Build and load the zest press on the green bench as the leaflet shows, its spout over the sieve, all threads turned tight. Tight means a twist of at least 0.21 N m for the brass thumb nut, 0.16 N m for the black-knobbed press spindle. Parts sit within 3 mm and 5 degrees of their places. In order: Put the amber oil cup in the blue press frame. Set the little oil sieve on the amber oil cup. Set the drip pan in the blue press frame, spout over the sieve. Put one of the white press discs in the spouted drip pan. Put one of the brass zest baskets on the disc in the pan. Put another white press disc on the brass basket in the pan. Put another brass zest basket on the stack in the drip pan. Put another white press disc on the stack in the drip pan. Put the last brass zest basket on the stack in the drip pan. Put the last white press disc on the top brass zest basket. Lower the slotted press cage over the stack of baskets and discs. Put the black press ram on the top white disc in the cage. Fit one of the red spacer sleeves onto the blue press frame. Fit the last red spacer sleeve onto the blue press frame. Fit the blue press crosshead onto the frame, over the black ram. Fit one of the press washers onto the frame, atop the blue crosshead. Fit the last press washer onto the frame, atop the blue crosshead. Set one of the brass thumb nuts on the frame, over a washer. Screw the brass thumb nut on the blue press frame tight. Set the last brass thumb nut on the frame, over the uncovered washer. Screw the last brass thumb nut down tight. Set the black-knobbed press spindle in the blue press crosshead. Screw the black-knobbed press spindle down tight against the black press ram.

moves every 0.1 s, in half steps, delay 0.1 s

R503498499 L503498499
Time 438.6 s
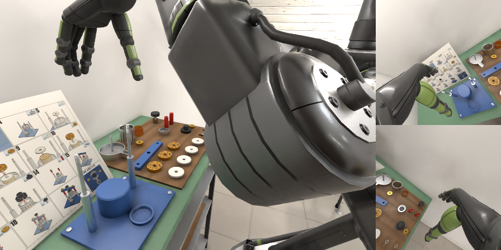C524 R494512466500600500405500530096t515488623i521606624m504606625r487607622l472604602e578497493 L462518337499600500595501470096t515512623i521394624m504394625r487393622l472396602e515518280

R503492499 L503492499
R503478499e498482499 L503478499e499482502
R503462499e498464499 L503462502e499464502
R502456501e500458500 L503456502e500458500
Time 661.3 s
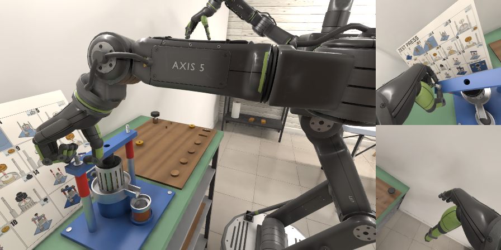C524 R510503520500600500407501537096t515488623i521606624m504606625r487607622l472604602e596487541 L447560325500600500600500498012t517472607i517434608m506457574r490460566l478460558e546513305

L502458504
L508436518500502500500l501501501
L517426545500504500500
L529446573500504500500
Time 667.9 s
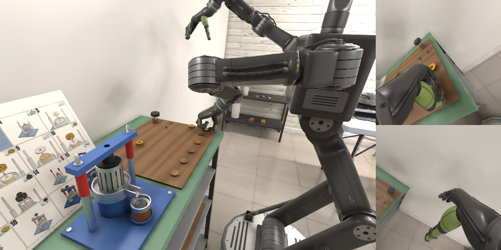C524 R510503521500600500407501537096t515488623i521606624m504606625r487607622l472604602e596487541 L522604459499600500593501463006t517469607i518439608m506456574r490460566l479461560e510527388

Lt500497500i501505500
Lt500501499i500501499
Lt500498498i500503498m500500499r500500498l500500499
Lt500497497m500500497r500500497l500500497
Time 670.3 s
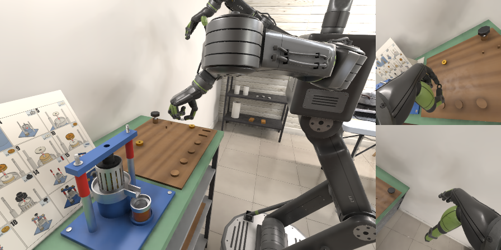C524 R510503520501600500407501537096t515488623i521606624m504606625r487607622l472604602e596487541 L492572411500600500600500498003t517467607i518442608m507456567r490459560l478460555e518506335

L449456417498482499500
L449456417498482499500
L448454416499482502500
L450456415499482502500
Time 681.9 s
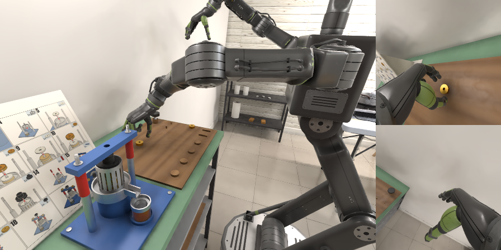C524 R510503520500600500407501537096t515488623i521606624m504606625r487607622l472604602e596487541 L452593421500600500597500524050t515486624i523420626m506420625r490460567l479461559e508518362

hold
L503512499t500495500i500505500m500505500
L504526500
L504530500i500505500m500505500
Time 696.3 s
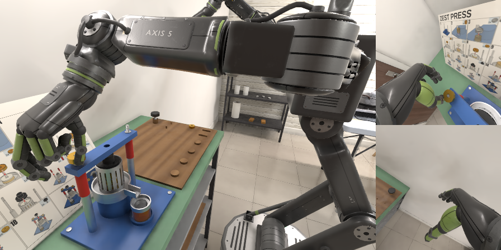C524 R510503520500600500407500536096t515488623i521606624m504606625r487607622l472604602e596487541 L444554317502600499566500575036t509479624i524427626m507427626r490460566l479461559e534507314

L482496522t508498500
L486496527t511501501
L492496533t512506502
L505498531t510510502
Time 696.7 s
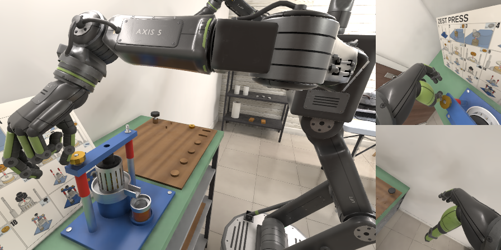C524 R509503519500600500407500536096t515488623i521606624m504606625r487607622l472604602e596487541 L440554319502600499566500575026t511468622i524427626m507427626r490460566l479461559e531506317

L515500525t506513502
L521498515t500512502
L525496505t496504501
L524496498t495500500
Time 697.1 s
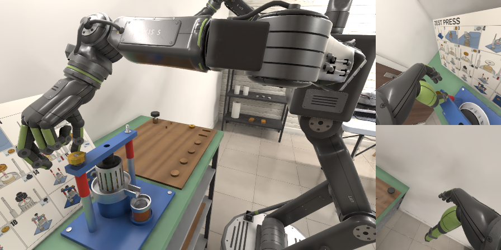C524 R510503520500600500407501537096t515488623i521606624m504606625r487607622l472604602e596487541 L442554325501600498566500575038t520481625i524427626m507427626r490460566l479461559e532507316

L524498495t496498500
L523498500t496497500
L522496506t495497500
L516498509t496497499
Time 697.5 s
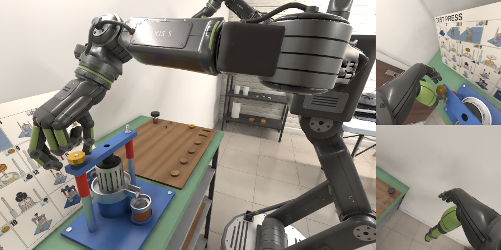C524 R509503520500600500407501537096t515488623i521606624m504606625r487607622l472604602e596487541 L447554324501600499566500575037t516479625i524427626m507427626r490460566l479461559e535508313

L510500511t499500500
Lt501501500
hold
hold
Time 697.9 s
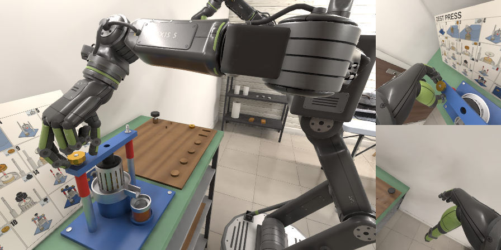C524 R510503520500600500407500537096t515488623i521606624m504606625r487607622l472604602e596487541 L448554325501600499566500575036t514479625i524427626m507427626r490460566l479461559e535508313

hold
L494496494
L486494485
L495496481
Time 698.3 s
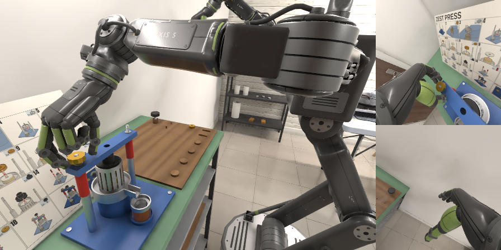C524 R510503520500600500407501537096t515488623i521606624m504606625r487607622l472604602e596487541 L447554325502600499566500575036t515479625i524427626m507427626r490460566l479461559e534508313

L507496481e509496493
L507496476
L503496476t500495499
L494498478t499493499
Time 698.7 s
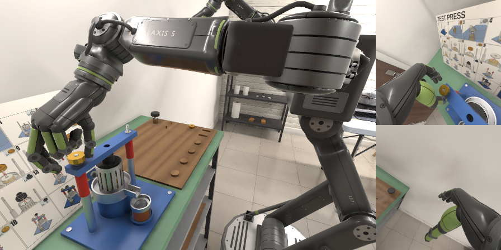C524 R510503520500600500407501537096t515488623i521606624m504606625r487607622l472604602e596487541 L447554321502600499566500575042t516484625i524427626m507427626r490460566l479461559e535507313

L487498483t500491499
L479498492t502490499
L477498503t504489499
L476496514t507490499
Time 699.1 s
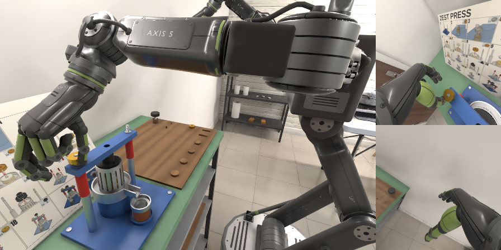C524 R510503520500600500407500536096t515488623i521606624m504606625r487607622l472604602e596487541 L444554317502600499566500575038t508481624i524427626m507427626r490460566l479461559e533507315

L478496522t510493499
L485498529t511499500
L496498530t509505502
L507498527t506508502
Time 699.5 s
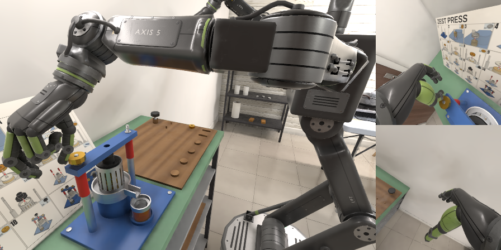C524 R509503520501600500407501537096t515488623i521606624m504606625r487607622l472604602e596487541 L440554320502600499566500575025t517468622i524427626m507427626r490460566l479461559e530506318

L515498523t502510502
L521496512t498507501
L524496507t495504501
L524498498t495502501
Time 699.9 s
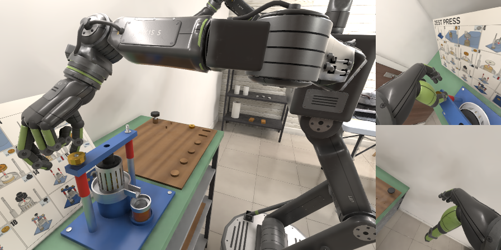C524 R510503520500600500407500537096t515488623i521606624m504606625r487607622l472604602e596487541 L442554324501600499566500575035t520478624i524427626m507427626r490460566l479461559e531507316

L523498493t494501500
L525498485t494500500
L524498479t493499499
L515496474t494497499
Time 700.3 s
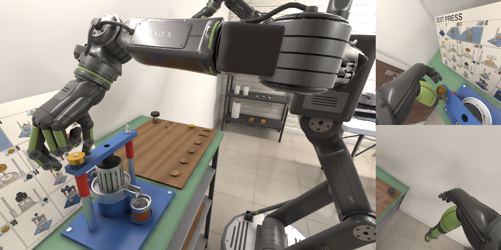C524 R509503520500600500407501537096t515488623i521606624m504606625r487607622l472604602e596487541 L446554323501600499566500575039t517482625i524427626m507427626r490460566l479461559e534508314

L502496473
L490498478t501499500
L483498485t503500500
L479496497t503500500e483488518
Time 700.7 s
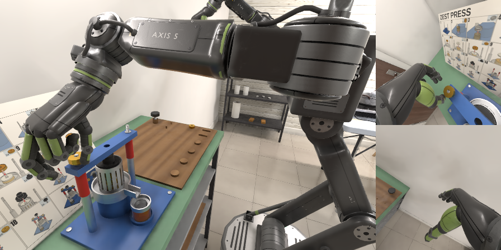C524 R510503520500600500407500536096t515488623i521606624m504606625r487607622l472604602e596487541 L447554317502600499566500575037t512479624i524427626m507427626r490460566l479461559e536508312

L475496504
L474496513t506497501
L477498523t508497501
L482498534t511499501
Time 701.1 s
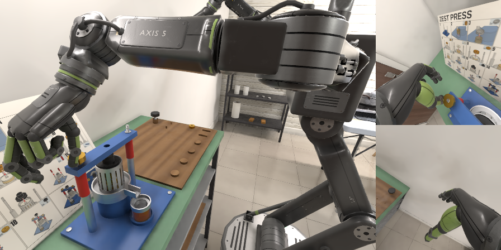C524 R510503520500600500407500536096t515488623i521606624m504606625r487607622l472604602e596487541 L442555316502600499566500575036t507478624i524427626m507427626r490460566l479461559e532507316

L491498539t512504501
L504498537t509510502
L518496529t504510501
L526496515t498504500
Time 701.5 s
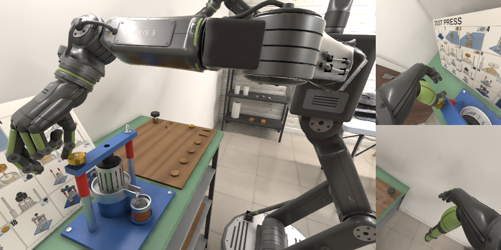C524 R509503520501600500407501537096t515488623i521606624m504606625r487607622l472604602e596487541 L439555323502600499566500575034t520476624i524427626m507427626r490460566l479461559e529506319

L528496507t495500500
L529498498
L528498496t497499500
L524498498
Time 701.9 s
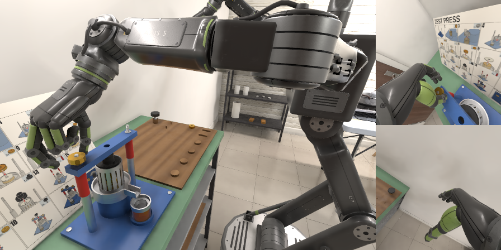C524 R510503520500600500407500537096t515488623i521606624m504606625r487607622l472604602e596487541 L444555325501600499566500575037t517480625i524427626m507427626r490460566l479461559e532507316

L519496504
L512498507
L508498510
hold
